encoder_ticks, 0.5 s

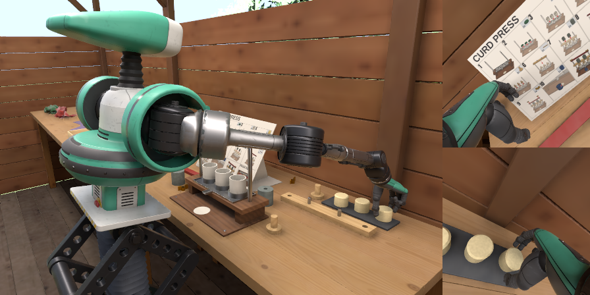R joints 87 36 -102 42 -100 37 -152, 715 -376 43, 0 0 -100, 98 -21 0, 58, tips 15 10 124, 24 84 126, 6 83 126, -10 40 66, -22 39 59. L joints 43 88 -41 97 87 -47 1, 513 462 153, 0 0 -100, -99 14 0, 69, tips 15 -5 125, 23 -89 125, 6 -89 126, -10 -40 66, -22 -39 59. Torso joints 236. Base. Camera -267 -839 553, 56 78 -28, 81 -59 -3
3037,2458,889,2524,915,2467,322,58,15,10,124,24,84,126,6,83,126,-10,40,66,-22,39,59,2533,3048,1583,3155,3038,1512,2055,69,15,-5,125,23,-89,125,6,-89,126,-10,-40,66,-22,-39,59,236,0,0,2048

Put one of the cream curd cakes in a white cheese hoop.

3037,2458,888,2525,915,2467,322,41,15,18,124,23,74,126,6,72,126,-10,40,66,-21,39,59,2532,3048,1583,3155,3038,1512,2055,69,15,-5,125,23,-89,125,6,-89,126,-10,-40,65,-21,-39,59,236,0,0,2048
